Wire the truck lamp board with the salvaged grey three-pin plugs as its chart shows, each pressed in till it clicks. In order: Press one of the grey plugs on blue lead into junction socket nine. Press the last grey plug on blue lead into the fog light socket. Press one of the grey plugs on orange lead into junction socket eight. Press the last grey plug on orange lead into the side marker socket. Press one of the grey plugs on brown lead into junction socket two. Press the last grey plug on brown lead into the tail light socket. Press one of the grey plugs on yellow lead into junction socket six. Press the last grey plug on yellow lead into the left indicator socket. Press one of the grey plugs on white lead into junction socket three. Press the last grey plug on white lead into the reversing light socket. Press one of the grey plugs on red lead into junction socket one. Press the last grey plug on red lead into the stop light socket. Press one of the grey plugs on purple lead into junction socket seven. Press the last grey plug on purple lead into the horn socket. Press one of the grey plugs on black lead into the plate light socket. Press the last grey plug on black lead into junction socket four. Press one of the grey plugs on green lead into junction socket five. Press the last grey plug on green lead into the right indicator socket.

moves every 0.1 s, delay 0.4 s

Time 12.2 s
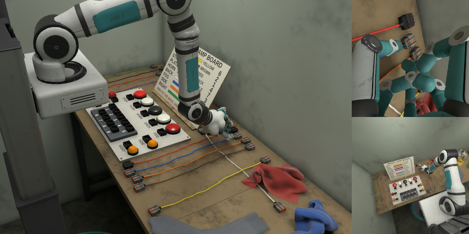C533 R554712553564565541568476431028t500466646i525492608m496494634r485520647l520507593e496571522

hold
hold
R500500500501500499500
R504508504503501496500
R508516508506502492500
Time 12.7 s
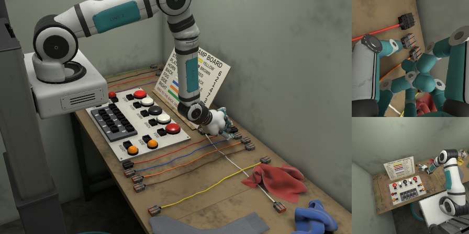C533 R554712552564565541568476431028t500466646i525492608m496494634r485520647l520507593e497571522

R510519510507503490500
R512518510507503490500
R513514510505502493500
R512509508
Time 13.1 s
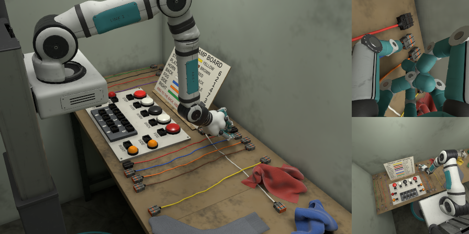C533 R555713553566562542567476430028t500466646i525492608m496494634r485520647l520507593e497574522

R508503505
R502500501
hold
hold
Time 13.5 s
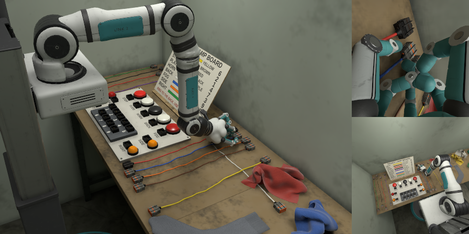C533 R562721559575549545561474425028t500466646i525492608m496494634r485520647l520507593e499591526

Rt500508500r505493500
Rt500511503r507490497
Rt500512502r510486491
Rt500516498r510486491
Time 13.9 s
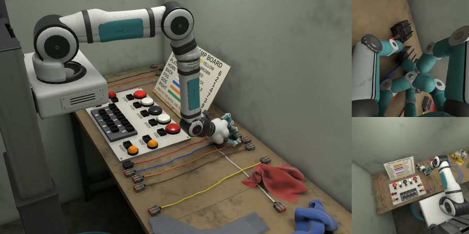C533 R563722560575548544561474425028t500466646i525492608m496494634r486520647l520507593e499591526

Rt500519495r509486490
Rt500520494r506485490
Rt500521493
Rt500522492
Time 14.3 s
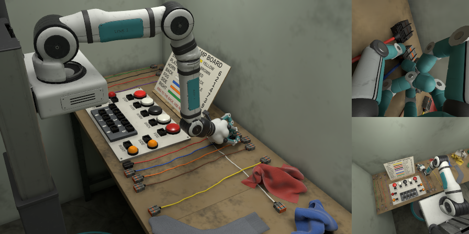C533 R563722560575549544561474425017t500473650i525492608m496494634r492513644l520507593e499591526

Rt500520492r505481489
Rr506479488
hold
hold
